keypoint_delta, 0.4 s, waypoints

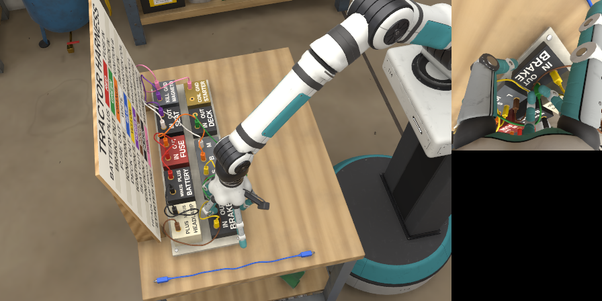R -48 1112 552, -9 100 0, -100 -9 -1, 60, tips 0 -38 147, 112 -36 130, 12 35 142, -13 37 142, -112 -37 129. Base. Camera 1171, -4 84 55, 100 5 0

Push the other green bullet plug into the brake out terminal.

R505501500496500500505501501t500500500i502499498m507497505r493495504l500500500 B500500500
